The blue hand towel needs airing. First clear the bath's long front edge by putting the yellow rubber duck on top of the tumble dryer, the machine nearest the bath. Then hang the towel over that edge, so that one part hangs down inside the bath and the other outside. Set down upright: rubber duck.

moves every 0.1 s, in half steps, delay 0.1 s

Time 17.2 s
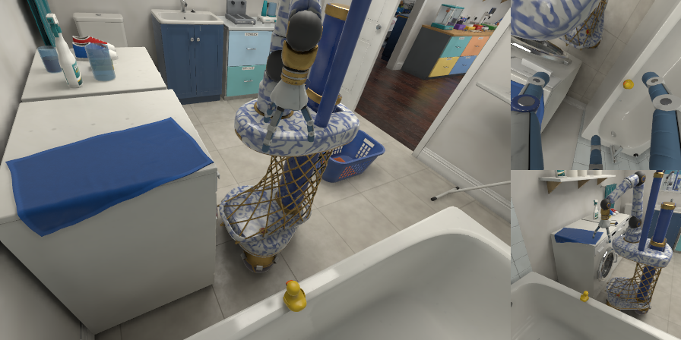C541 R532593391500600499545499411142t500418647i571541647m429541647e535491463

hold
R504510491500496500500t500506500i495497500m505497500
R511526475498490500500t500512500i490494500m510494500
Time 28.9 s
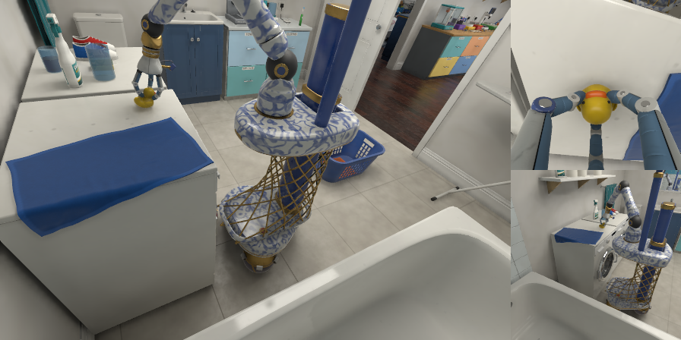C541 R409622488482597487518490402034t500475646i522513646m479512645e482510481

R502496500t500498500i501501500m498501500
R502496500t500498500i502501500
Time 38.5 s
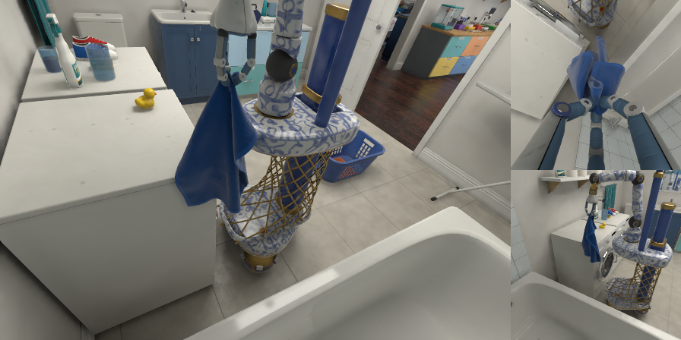C541 R497555381496599488556492418005t500494647i509508646m489507647e531491464

R584518412483468505500
R582518412483466505500
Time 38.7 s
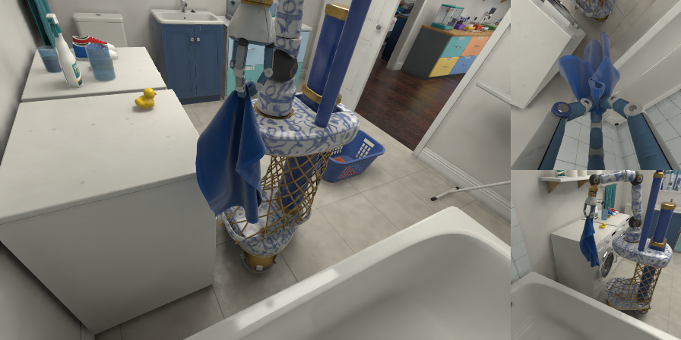C541 R507557372496598483566490425005t500494647i508508646m489507647e530492461

R584518412485466505500
R584518412485466505500
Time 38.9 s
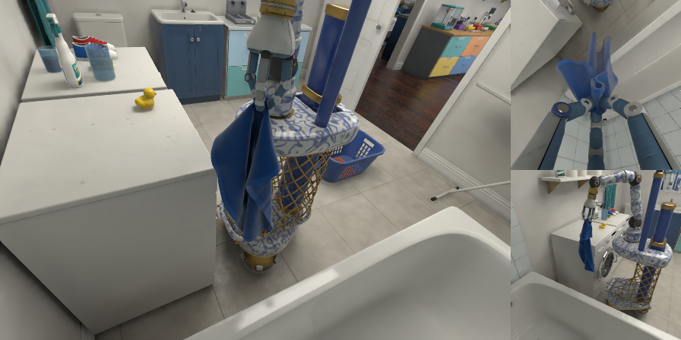C541 R516559363496597477574487434005t500494647i508509646m489507647e530493458

R584518412483466505500
R582518412483466505500
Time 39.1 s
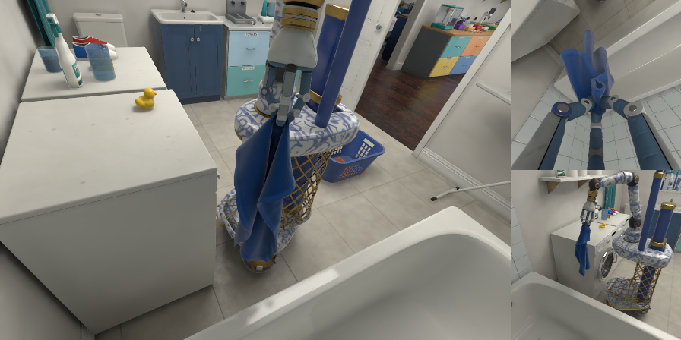C541 R525560353498596472582486445005t500494647i508509646m489507647e528494452

R582518410483466505500
R582518410483466505500
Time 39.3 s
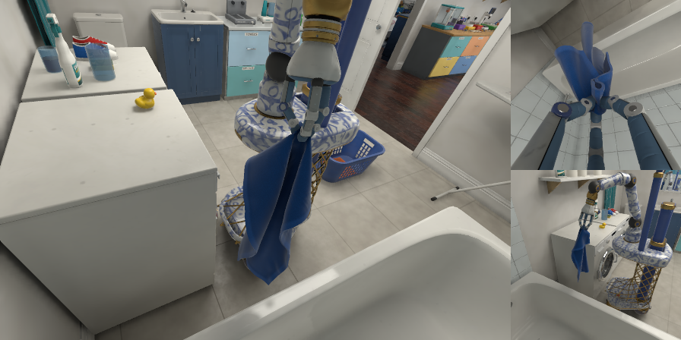C541 R534562344499594467589485456004t500494647i508509646m489507647e528496446

R582518412483466505500
R582518412483466505500i467476467
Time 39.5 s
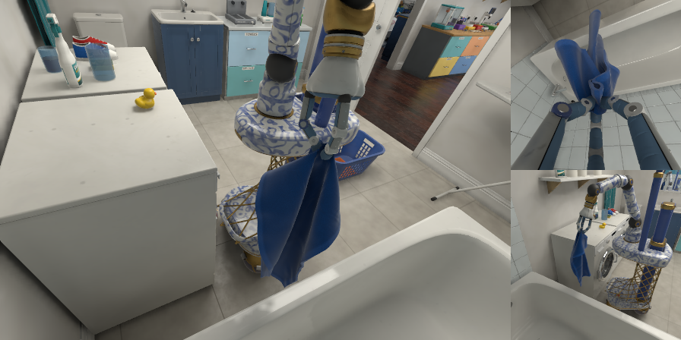C541 R543564335502592462594485468004t500494647i508509646m489506647e528499438

R582522410483466505500
R579526413485468505500
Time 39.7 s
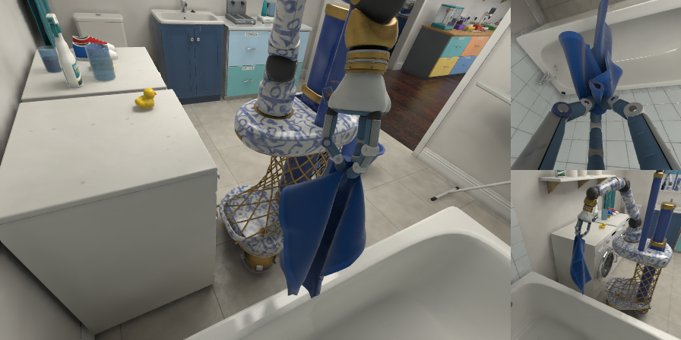C541 R552566325505590457597485481004t500494647i507509646m489506647e528503431

R570536421488478502500
R557548429492488502500
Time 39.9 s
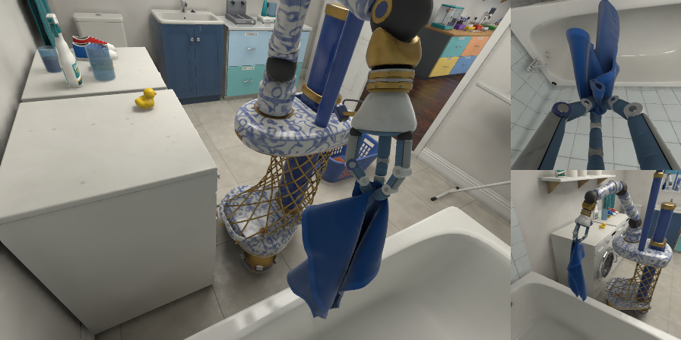C541 R561568316509588454599487493005t500494647i507509646m489506647e530508422

R544556442
R532560455
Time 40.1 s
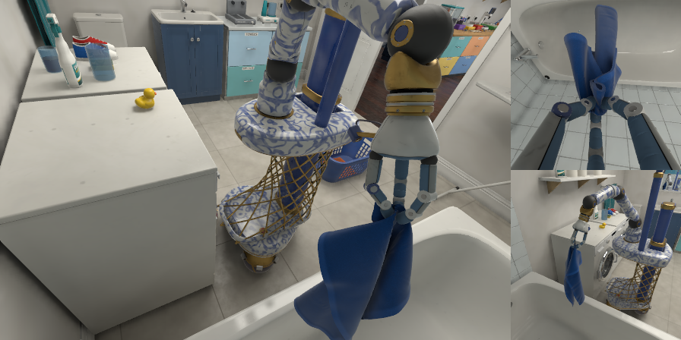C541 R568573309510587452599487498005t500494647i507509646m489506647e534515415

R522558467
R514552477
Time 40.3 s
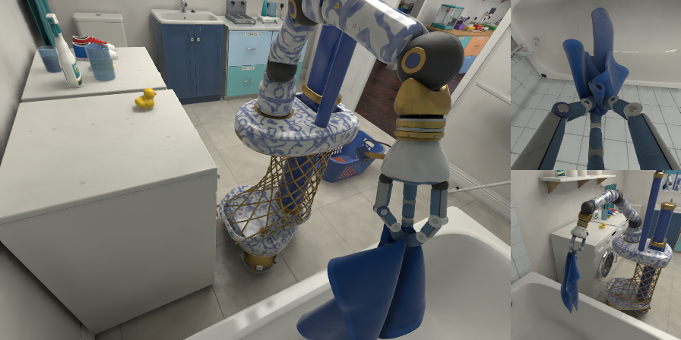C541 R572579304511587452599487498005t500494646i507509646m489506647e536520410

R507544484
R506532489
